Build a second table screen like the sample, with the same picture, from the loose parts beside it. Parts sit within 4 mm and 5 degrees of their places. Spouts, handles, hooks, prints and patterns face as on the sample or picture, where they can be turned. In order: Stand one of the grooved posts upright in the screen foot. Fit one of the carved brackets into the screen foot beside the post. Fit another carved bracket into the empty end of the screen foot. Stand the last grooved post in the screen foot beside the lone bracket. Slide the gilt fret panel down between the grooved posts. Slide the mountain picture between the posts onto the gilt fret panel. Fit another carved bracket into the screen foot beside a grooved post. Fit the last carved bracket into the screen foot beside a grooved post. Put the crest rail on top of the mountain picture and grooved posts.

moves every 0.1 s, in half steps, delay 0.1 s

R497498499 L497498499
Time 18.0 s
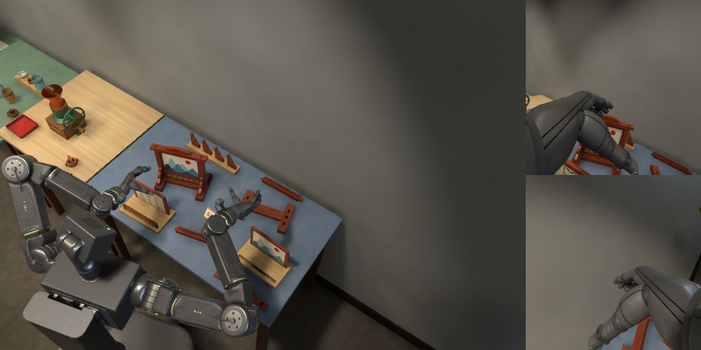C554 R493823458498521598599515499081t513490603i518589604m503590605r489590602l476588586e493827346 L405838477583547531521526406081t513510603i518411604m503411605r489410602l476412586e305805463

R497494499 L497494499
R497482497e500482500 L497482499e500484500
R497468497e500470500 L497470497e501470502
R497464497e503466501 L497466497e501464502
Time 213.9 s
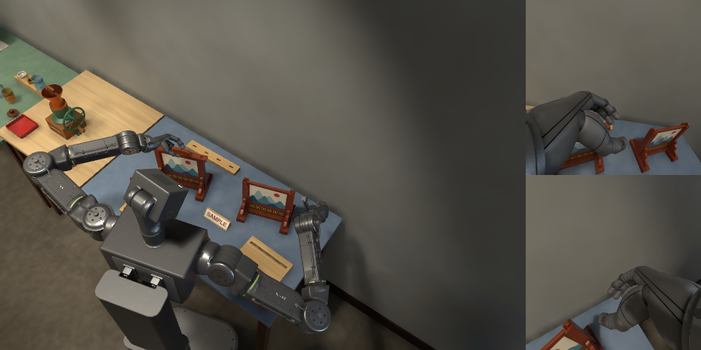C554 R557851462473564572596516522031t513517604i520561605m505561605r491534556l482533550e547838352 L430832507574564479476496403029t513481604i520440605m505440605r492466555l482467550e322808463

R499560498e498552501 L499558498e501552502
R499558498e500554500 L499558498e501552502
R499558498e500556500 L499558498e500556500
R499552498e501554502 L499554498e500556500
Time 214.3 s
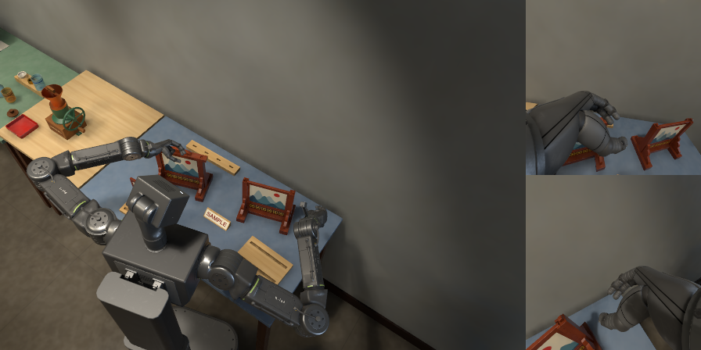C554 R557861463473564572596516522031t513517604i520561605m505561605r491534556l482533550e547847352 L430841507574564479476496403029t513481604i520440605m505440605r492466555l482467550e322817463

R499552498e501552502 L499552498e500554500
R499548498e501550502 L499548498e500552500
R498548496e500550500 L497550497e500550500
R498548496e500550500 L497550497e500550500
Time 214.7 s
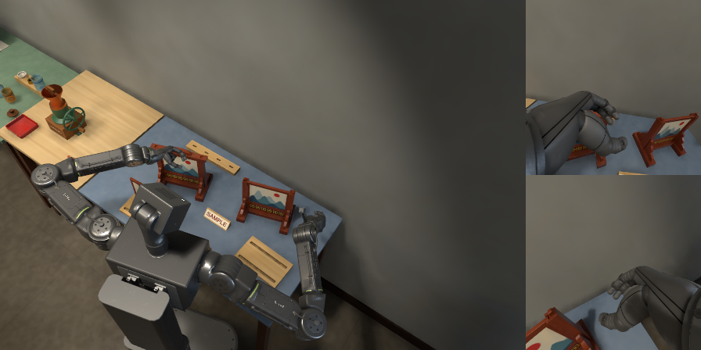C554 R557870463473564572596516522031t513517604i520561605m505561605r491534556l482533550e547856352 L430850507574564479476496403029t513481604i520440605m505440605r492466555l482467550e322826463

R498550496e501550502 L499550498e500550500
R497552499e503550501 L499552498e501552502
R497552499e503552501 L499552498e501554502
R499552498e501554502 L499552498e500556500
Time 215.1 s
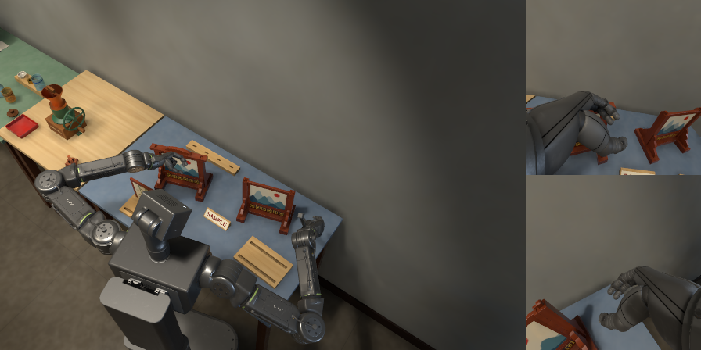C554 R557879462473564572596516522031t513517604i520561605m505561605r491534556l482533550e547865352 L430859507574564479476496403029t513481604i520440605m505440605r492466555l482467550e322835463

R499550498e501552502 L499550498e500554500
R499546498e501550502 L499546498e501552502
R499536498e503544503 L499536498e501546502
L499522498e501534502
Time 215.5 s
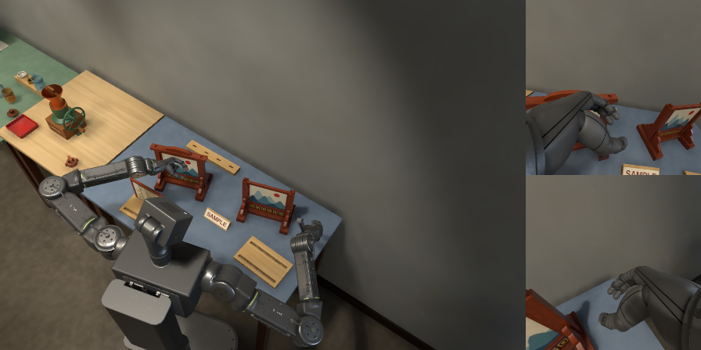C554 R557888462473564572596516522031t513517604i520561605m505561605r491534556l482533550e547874352 L430868507574564479476496403029t513481604i520440605m505440605r492466555l482467550e322844463

R499508498 Le500516500
hold
hold
hold
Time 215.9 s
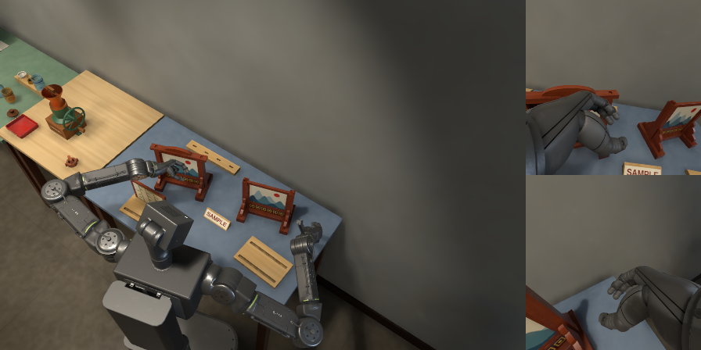C554 R557889462473565572596516522031t513517604i520561605m505561605r491534556l482533550e547875352 L430869507574564479476496403029t513481604i520440605m505440605r492466555l482467550e322846463

R497500503501496497500
R498500512502492495500
R499500524504486490500
R500502535508480483500
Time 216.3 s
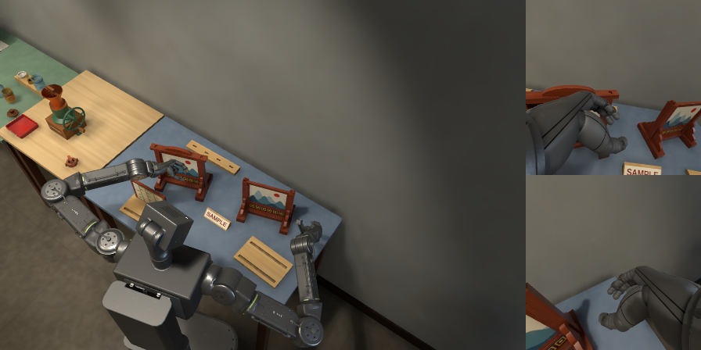C554 R557889464472564571596513526031t513517604i520561605m505561605r491534556l482533550e548874353 L430869507574564479476496403029t513481604i520440605m505440605r492466555l482467550e322846463

R501500548510474478500
R499500555511470474500e523460529
R499500559512466471500e526452537
R499500559512464471500
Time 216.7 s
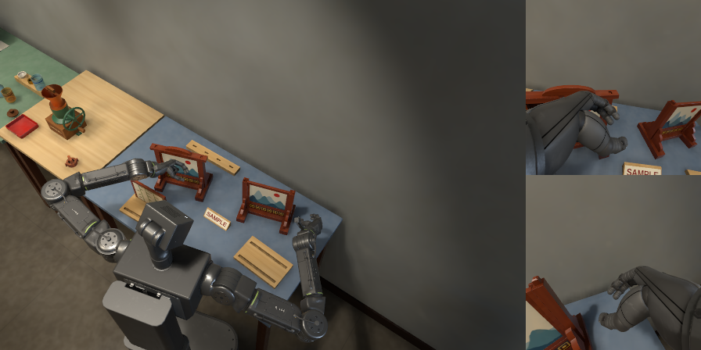C554 R557890474469565570591498541031t513517604i520561605m505561605r491534556l482533550e552869358 L430869507574564479476496403029t513481604i520440605m505440605r492466555l482467550e322846463

R499500555510464472500
R498496551508464473500
R495494545506464473500
R492492543505462472500
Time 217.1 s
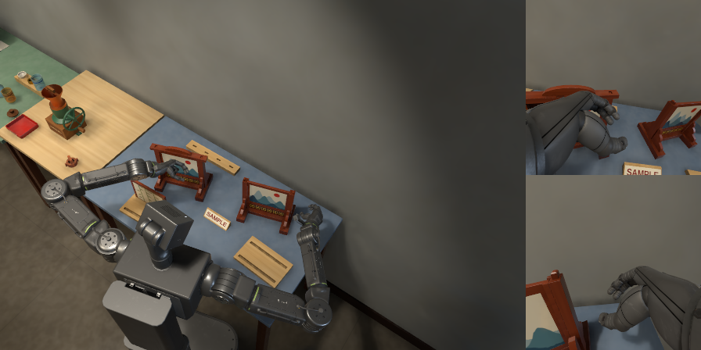C554 R557890483465567566579483559031t513517604i520561605m505561605r491534556l482533550e554865364 L430870507574564479476496403029t513481604i520440605m505440605r492466555l482467550e322846463

R490492539504462472500
R490490537502462473500
R490490537502462473500
R488490538501462471500
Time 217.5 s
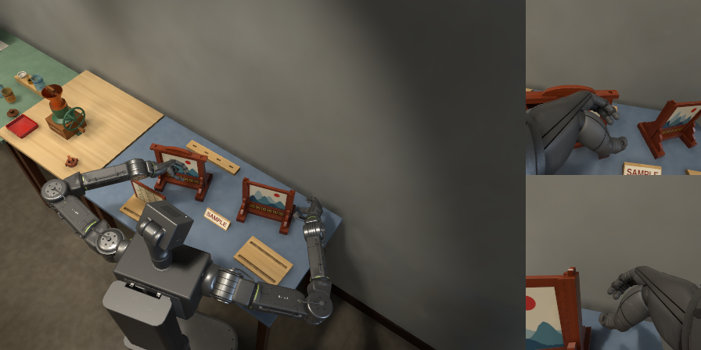C554 R555889489462572558560471575031t513517604i520561605m505561605r491534556l482533550e555866371 L430870507574564479476496403029t513481604i520440605m505440605r492466555l482467550e322846463

R488490538501462471500
R487490536501462471500
R487490536502462473500
R485490537502462473500
